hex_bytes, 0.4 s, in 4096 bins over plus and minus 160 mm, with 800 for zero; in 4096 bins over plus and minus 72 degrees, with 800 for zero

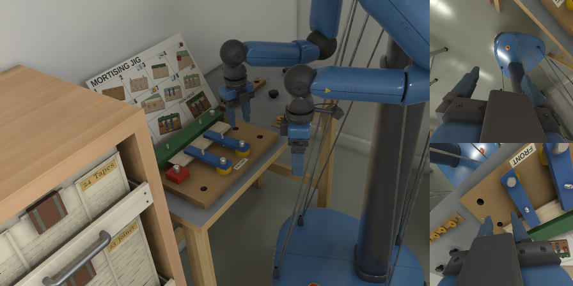R 1 698 1085, 0 100 0, -88 0 -47, 42. L 146 672 836, 0 100 0, 23 0 97, 94. Base. Camera 1596, -6 58 81, 99 11 0

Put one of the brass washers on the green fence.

6CB2DC93C7FE7FEBFF8EE800800800800800800000800800800
